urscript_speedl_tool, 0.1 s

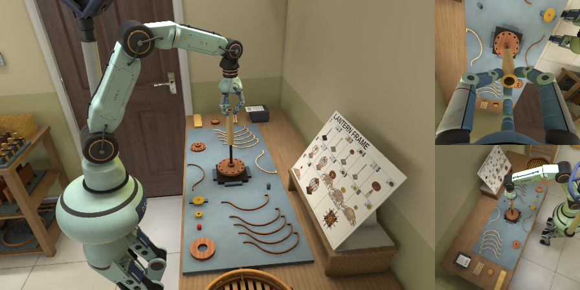R 31 500 1096, -2 100 0, -98 -2 20, 24, tips 0 -17 146, 19 11 146, -17 11 146. Base. Camera 851, -2 52 86, 100 5 0

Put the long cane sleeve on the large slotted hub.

speedl(in_tool([-0.001, -0.003, 0.176, 0.00, 0.00, 0.00]), a=5)
rq_move(240)
set_thumb([0.000, 0.000, 0.000])
set_index([0.000, 0.000, 0.000])
set_middle([0.000, 0.000, 0.000])
set_base([0.000, 0.000, 0.00])
